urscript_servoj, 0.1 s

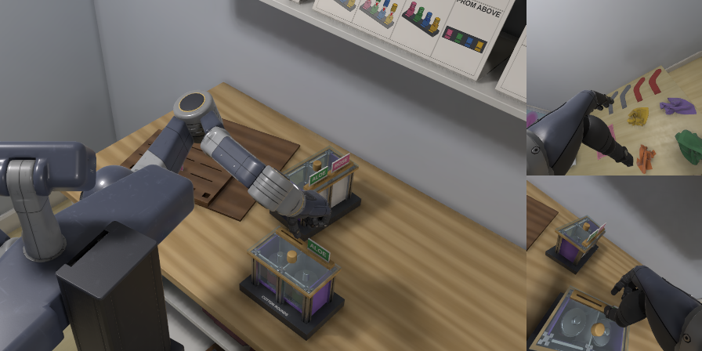R joints 92 103 80 109 -67 -98 -91, -198 -490 201, 0 -3 -100, -29 -96 3, 14, tips 15 26 124, 15 66 126, 6 44 69, -10 40 62, -21 40 56. L joints -58 79 38 76 -59 -98 0, 544 -43 258, 0 0 -100, -100 0 0, 96, tips 15 12 123, 21 -106 124, 4 -106 125, -13 -107 122, -28 -104 102. Torso joints 498. Base. Camera -668 465 1292, 39 -64 -66, -85 -53 1
servoj([1.6076, 1.8054, 1.3933, 1.9022, -1.1704, -1.7118, -1.5921]) # right
rq_move(219) # right
set_thumb([0.015, 0.026, 0.124]) # right
set_index([0.015, 0.066, 0.126]) # right
set_middle([0.006, 0.044, 0.069]) # right
set_ring([-0.010, 0.040, 0.062]) # right
set_little([-0.021, 0.040, 0.056]) # right
servoj([-1.0126, 1.3835, 0.6718, 1.3331, -1.0333, -1.7059, -0.0047]) # left
rq_move(0) # left
set_thumb([0.015, 0.012, 0.123]) # left
set_index([0.021, -0.106, 0.124]) # left
set_middle([0.004, -0.106, 0.125]) # left
set_ring([-0.013, -0.107, 0.122]) # left
set_little([-0.028, -0.104, 0.102]) # left
set_torso([0.498])
set_base([0.000, 0.000, 0.0000])

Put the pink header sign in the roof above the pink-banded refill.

servoj([1.4033, 1.7786, 1.3684, 2.0328, -1.1673, -1.6847, -1.5638]) # right
rq_move(221) # right
set_thumb([0.015, 0.027, 0.124]) # right
set_middle([0.006, 0.045, 0.072]) # right
set_ring([-0.010, 0.040, 0.064]) # right
set_little([-0.021, 0.039, 0.057]) # right
set_base([0.000, 0.000, 0.0001])
